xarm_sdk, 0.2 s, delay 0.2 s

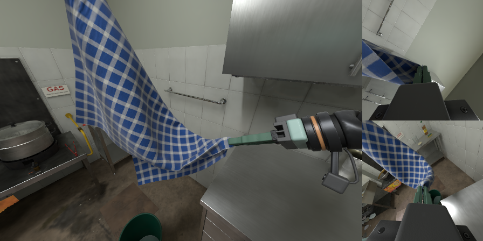R 377 -173 1226, 56 63 -53, 32 -76 -57, 2. L 539 176 1580, 77 -63 9, 34 53 78, 2. Head -5 28. Camera 131 -8 1429, 88 -8 -47, -9 -100 0
right.set_servo_cartesian([376.8, -172.6, 1226.1, -133.2, -38.9, -11.3])
right.set_gripper_position(25)
left.set_servo_cartesian([539.3, 176.1, 1579.9, 83.1, 38.3, 46.6])
left.set_gripper_position(21)
head.move(-4.9, 28.0)

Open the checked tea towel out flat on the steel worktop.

right.set_servo_cartesian([388.7, -153.5, 1153.6, -149.9, -45.3, 11.3])
right.set_gripper_position(0)
left.set_servo_cartesian([492.6, 122.8, 1647.8, 81.4, 30.7, 59.8])
left.set_gripper_position(4)
